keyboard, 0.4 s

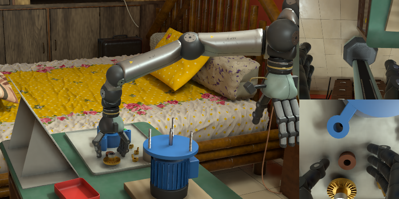R -124 758 1692, 0 100 2, 91 0 40, 68, tips 0 -45 145, 23 39 147, 0 41 146, -23 40 147. L 316 442 1147, 0 100 0, -37 0 93, 126, tips 0 76 145, 23 -74 147, 0 -74 147, -23 -74 147. Base. Camera 781, 1 31 95, 100 -2 0

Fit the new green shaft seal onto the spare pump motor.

R> r26 w1 z2 thumb 0 4 0
